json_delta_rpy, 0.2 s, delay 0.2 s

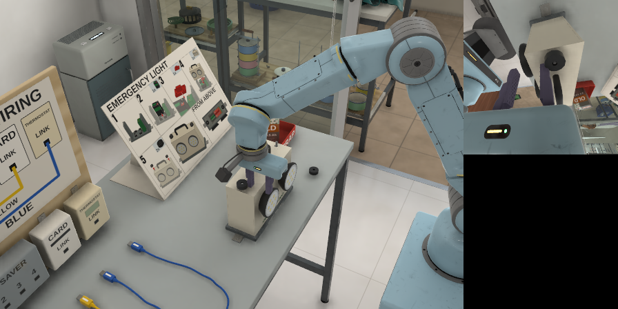R 519 182 164, 0 0 -100, 100 0 0, 36. Camera 115 893 928, 42 -65 -64, -86 -51 -4

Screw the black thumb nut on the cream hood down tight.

{"arm": {"position": {"x": 2.3, "y": 9.2, "z": -0.2}}}
